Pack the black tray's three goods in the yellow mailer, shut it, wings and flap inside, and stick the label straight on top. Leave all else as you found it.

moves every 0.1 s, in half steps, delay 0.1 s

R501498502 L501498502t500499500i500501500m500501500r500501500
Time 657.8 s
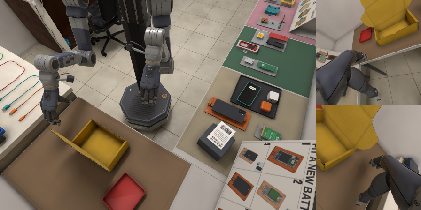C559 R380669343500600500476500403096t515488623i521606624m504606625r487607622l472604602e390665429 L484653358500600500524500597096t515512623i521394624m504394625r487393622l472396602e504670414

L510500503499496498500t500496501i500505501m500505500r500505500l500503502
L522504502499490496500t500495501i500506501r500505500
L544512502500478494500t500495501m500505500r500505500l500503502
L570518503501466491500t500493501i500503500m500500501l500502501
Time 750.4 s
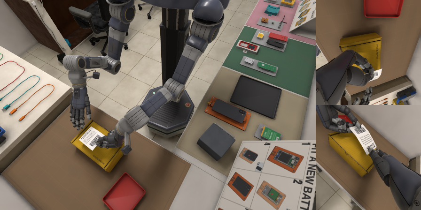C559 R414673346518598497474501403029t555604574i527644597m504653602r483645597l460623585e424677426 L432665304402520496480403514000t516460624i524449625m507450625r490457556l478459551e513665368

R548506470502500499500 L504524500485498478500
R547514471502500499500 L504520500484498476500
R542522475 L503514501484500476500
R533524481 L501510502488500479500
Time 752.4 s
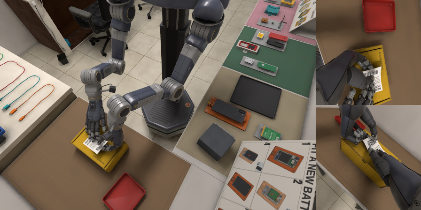C559 R429684336518598496474500404030t555604574i526643597m505654601r483646597l460623585e431680426 L432673304416553486446424535013t515466624i524440625m506437625r490459561l478460555e510662368

Rm499496505r498498501 L506498498i500499500r500500502l500500502
Rr499497502 L510498494r500500502
Rr499497503 L514498492r500500502
Rm498495506 L515498490r500500502l501500501
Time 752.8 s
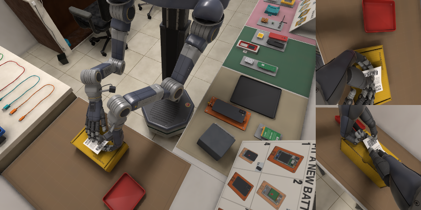C559 R429685336518598496474501403030t555604574i526643597m505654601r482646596l460623585e431680426 L432674303416553487446424536013t515467624i524439625m506439625r490459564l478460558e511662368

R503508501r499497503 L517496489
L516496492i500499501m500500501
Rm496495506 L512496493l500501501
Rr498497503 Li500501500
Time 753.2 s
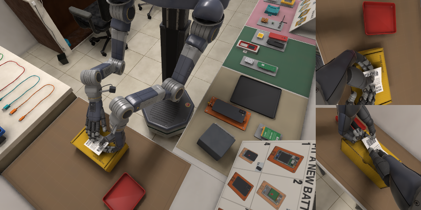C559 R429685336518598496475501403030t555604574i526643597m506655601r482645596l460623585e431680426 L435673301416553486446424535013t515467624i524439625m506439625r490459566l479460559e512663367

Rm496494506r499497504
Rr499497505
Rm496494506r499497504
Rr499497503
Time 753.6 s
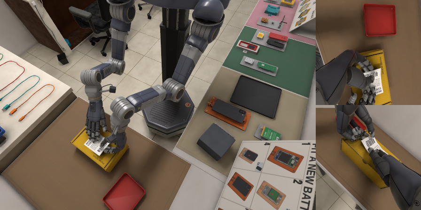C559 R429684336518598496475501403030t555604574i526643597m505654601r482645597l460623585e431680426 L436673301416553486446424535013t515467624i524439626m506439626r490459566l479461560e512663367

Rm496495506
L499500503
Rm496494506r500497504
hold
hold
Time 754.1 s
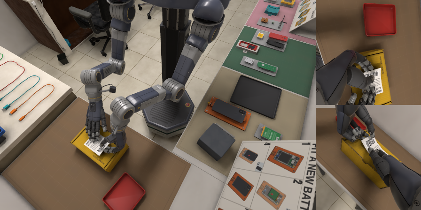C559 R429684336518598496475500403030t555604574i526643597m505654602r482645597l460623585e431680426 L436673301416553486446424535013t515467624i524439626m506439626r490459566l479461560e512663367

hold
Rm495494506 L502498499
L504498499
L507500497
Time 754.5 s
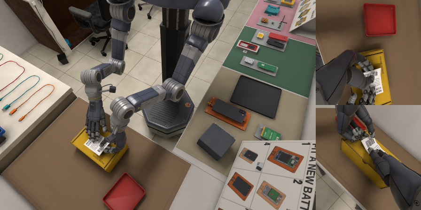C559 R429684336518598496475500403030t555604574i526643597m505653602r482645598l460623585e431680426 L436673301416553486446424536013t515467624i524439626m506439626r490459566l479461560e512663367

L509500494
R500512504506502498500r500498503 L515494490
R501514504504502499500 L526488485
R505520502499502503500r500497503 L538476476
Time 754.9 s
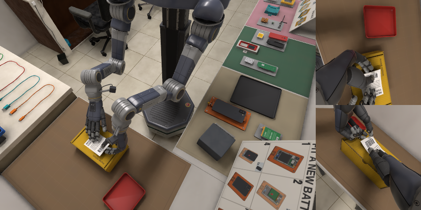C559 R429684335518598495474500403029t555604574i526643597m504653602r482645598l460623585e431680426 L438673300416553486446424535013t515467624i524439626m506439626r490459566l479461560e513663367

R508526499492502507500r500494506 L550466468t500505500i500496500m500496500
R517530493488500509500r500495505 L556460467t500513500i500487500m500488500e521484472
R526530490488500509500m497495506r501499501 L556462472t500513500i500487500m500488500
R535528486494500507500m500495506r502499501 L550466478
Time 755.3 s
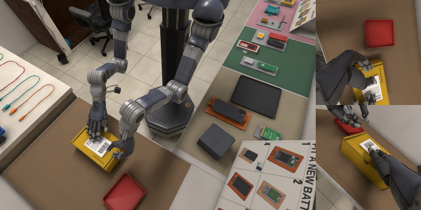C559 R430687334511598485474488404029t555604574i526643597m501652603r480644599l460623585e434684432 L448666293416553486446424535023t515472624i524434626m506434626r490459566l479461560e516661362

R542522481497498503500m500495505 L545472482
R546520480497496503500m502495506r503498502 L542474486
R547520482499496503500m505494507 L541474488
R543518483499498503500m506494507 L539476491
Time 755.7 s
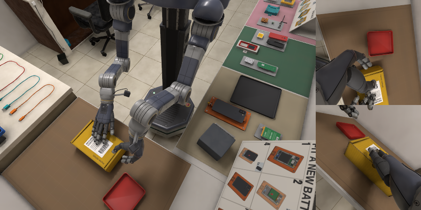C559 R436690330505597477473479406030t555604574i526643597m496654601r481644598l460623585e438685435 L457660289416553486446424535040t515480624i524426625m506426626r490459566l479461560e520659359

R539516485499498503500m507494507 L537478490
R532516489501496502500m506494507 L526484494
R521514494m507494507 L516490496
R512512497m507494507 L506494500
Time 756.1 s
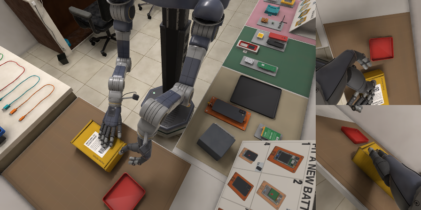C559 R444692326502596471474473407030t555604574i526643597m499654601r482645597l460623585e440686435 L465655287416553486446424536040t515481624i524426625m506426626r490459566l479461560e522657357

Rm508493507 L503498501
R507510502m508494507
Rm506493507
Rm505493507
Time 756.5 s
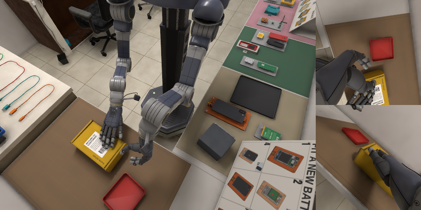C559 R445692325502596471475472407030t555604574i526643597m505654601r482645597l460623585e440686434 L466654287416553486446424535040t515481624i524426625m506426626r490459566l479461560e522657356

Rm503493507
hold
Rr501497503 L503500501
Rm502493507
Rr502497504
Rr502496505
Rm501493507r502497504
R505504502
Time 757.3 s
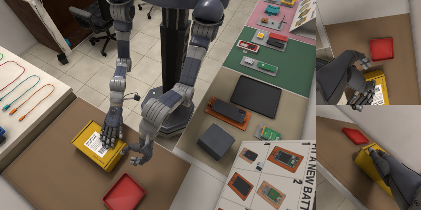C559 R445692325502596471475472407030t555604574i526643597m506654602r482645597l460623585e440686434 L467655287416553486446424535040t515481624i524426625m506426626r490459566l479461560e522657356

R506496504
R506478510
R506458521m501494506
R508442538m499498502r499501499
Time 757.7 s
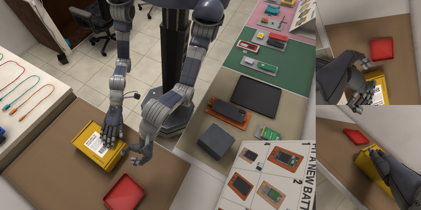C559 R446689327502596473476474407027t555604574i526643597m507648607r484643600l460623585e440685433 L467655286416553486446424535040t515481624i524426625m506426626r490459566l479461560e522657356

R513438560500500500500m498505496r498502497
R515442576m498506494
R517446581m499504495
R514456570
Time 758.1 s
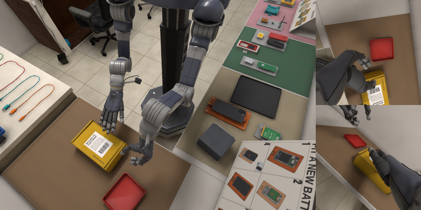C559 R449676340502596472475474407029t555604574i526643597m505652604r482644598l460623585e441686435 L467655287416553486446424535040t515481624i524426625m506426626r490459566l479461560e522657356

R510470548
R507484528
R503494512
hold
